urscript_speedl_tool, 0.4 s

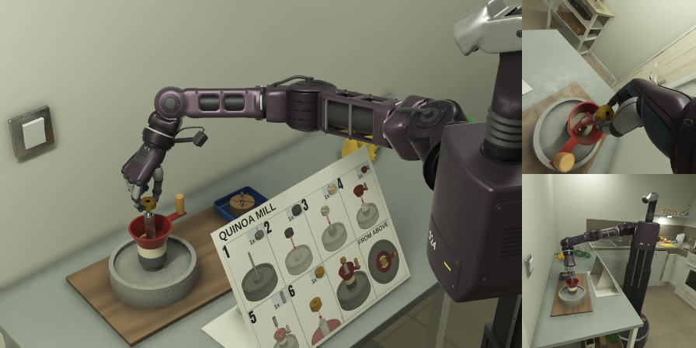R -217 964 1304, 0 100 1, -63 1 -77, 15, tips 12 20 104, 12 57 105, 6 37 53, -8 35 47, -18 34 43. Base. Camera 1175, 0 57 82, 100 -1 0

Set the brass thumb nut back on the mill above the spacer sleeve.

speedl(in_tool([-0.001, 0.000, 0.020, 0.00, 0.00, 0.00]), a=5)
rq_move(253)
set_thumb([0.000, 0.000, 0.000])
set_index([0.000, 0.000, 0.000])
set_middle([0.000, 0.000, 0.000])
set_ring([0.000, 0.000, 0.000])
set_little([0.000, 0.000, 0.000])
set_base([0.000, 0.000, 0.000])
